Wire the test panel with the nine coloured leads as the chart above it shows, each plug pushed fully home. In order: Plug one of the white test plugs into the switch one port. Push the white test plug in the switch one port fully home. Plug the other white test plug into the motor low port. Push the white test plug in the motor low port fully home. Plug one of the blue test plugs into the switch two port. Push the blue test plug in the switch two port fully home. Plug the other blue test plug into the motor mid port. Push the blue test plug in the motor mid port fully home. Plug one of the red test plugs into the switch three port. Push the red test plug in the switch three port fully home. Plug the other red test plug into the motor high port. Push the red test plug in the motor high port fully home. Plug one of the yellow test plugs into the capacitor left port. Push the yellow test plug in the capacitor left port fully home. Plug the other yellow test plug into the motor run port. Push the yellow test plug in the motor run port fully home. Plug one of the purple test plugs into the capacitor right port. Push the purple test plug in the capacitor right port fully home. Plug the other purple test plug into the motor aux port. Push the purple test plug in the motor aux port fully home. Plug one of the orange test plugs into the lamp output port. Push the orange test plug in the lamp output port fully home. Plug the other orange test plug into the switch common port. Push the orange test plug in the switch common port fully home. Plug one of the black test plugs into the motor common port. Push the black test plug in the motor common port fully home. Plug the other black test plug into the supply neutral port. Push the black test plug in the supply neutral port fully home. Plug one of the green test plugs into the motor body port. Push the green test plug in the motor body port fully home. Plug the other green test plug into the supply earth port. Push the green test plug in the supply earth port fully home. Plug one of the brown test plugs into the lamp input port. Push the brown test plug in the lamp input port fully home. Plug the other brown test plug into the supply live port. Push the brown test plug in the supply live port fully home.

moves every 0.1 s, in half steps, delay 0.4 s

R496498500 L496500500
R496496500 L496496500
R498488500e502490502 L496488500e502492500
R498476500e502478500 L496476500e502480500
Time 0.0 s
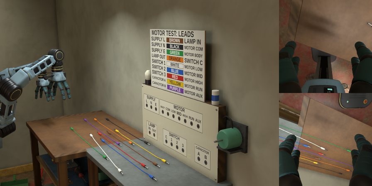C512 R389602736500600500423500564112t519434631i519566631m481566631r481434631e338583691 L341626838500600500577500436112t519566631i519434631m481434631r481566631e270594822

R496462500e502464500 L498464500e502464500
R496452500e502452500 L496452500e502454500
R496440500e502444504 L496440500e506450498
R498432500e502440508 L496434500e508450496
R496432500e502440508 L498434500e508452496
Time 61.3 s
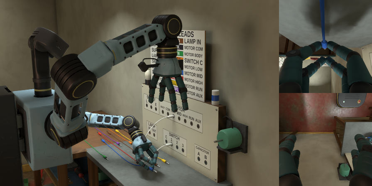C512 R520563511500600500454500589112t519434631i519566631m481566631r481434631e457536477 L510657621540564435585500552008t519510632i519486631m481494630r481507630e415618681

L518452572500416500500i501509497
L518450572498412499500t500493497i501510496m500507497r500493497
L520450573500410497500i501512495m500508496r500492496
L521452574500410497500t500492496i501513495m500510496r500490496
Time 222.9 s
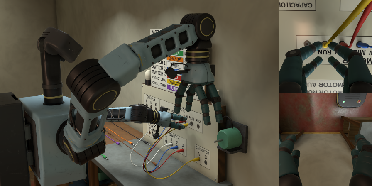C512 R536563477500600500454500589112t519434631i519566631m481566631r481434631e474536444 L544616638585529544454500589009t519512631i519487631m481486631r481513632e432608653

Lt500494498i500510497m500507497r500493497
Lt500484492i500524488m500521487r500479487
Lt500476486i500536478m500532476r500467476
Lt500475484i500537474m500534473r500465473
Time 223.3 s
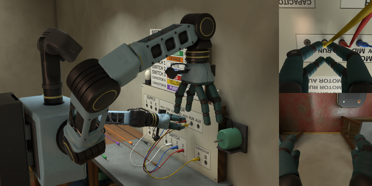C512 R536563477500600500454500589112t519434631i519566631m481566631r481434631e474536444 L544616638587522545454500589007t519509631i519487631m481492631r481506631e431610653

Lr500466473
Lm500533474
hold
L497496500
L500494500
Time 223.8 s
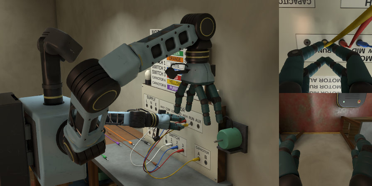C512 R536563477500600500454500589112t519434631i519566631m481566631r481434631e474536444 L544616638587521545454500589001t519507630i519490630m481495630r481504630e431610653

L503492500
L504492501
L508494503
L511496506
L514498508
L517498510
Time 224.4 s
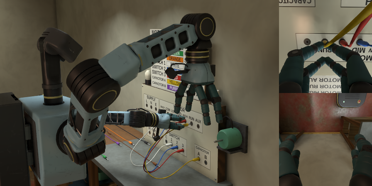C512 R536563477500600500454500589112t519434631i519566631m481566631r481434631e474536444 L544615638587521545454500589001t519507630i519490630m481495630r481504630e431610653

L517500510
L517498510
L520500513
L524500515
